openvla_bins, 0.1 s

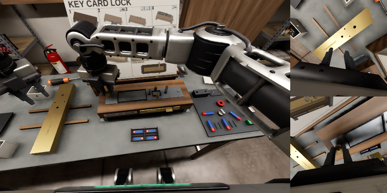R -146 -15 441, 0 61 80, 99 11 -9, 23. L -377 2 398, 0 60 80, 69 -58 43, 36. Base. Head -1 53. Camera 467, 0 -60 -80

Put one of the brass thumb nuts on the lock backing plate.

128 129 129 128 128 128 0 128 128 128 128 128 128 84 128 128 128 128 128
